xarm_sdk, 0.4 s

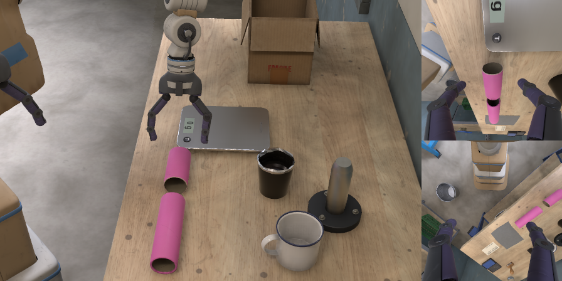R 283 27 330, 0 0 -100, 0 100 0, 126, tips 0 -74 146, 0 74 147. L 226 424 82, 21 -25 -95, 70 71 -4, 96, tips 0 57 146, 0 -56 147. Camera 1021 -185 894, -58 51 -64, 67 75 0
right.set_servo_cartesian([283.1, 27.4, 330.0, -179.8, -0.1, -180.0])
right.set_gripper_position(850)
right.move_thumb(0.0, -74.4, 146.1)
right.move_index(0.0, 73.6, 146.7)
left.set_servo_cartesian([225.8, 424.2, 82.1, -177.7, 18.9, 136.2])
left.set_gripper_position(649)
left.move_thumb(0.0, 56.6, 146.0)
left.move_index(0.0, -56.3, 146.7)

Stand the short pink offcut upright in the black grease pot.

right.set_servo_cartesian([283.1, 27.3, 330.1, -179.9, -0.1, -180.0])
left.set_servo_cartesian([231.3, 419.3, 64.5, -178.2, 19.0, 135.5])
left.set_gripper_position(480)
left.move_thumb(0.0, 42.6, 146.0)
left.move_index(0.0, -44.3, 146.7)
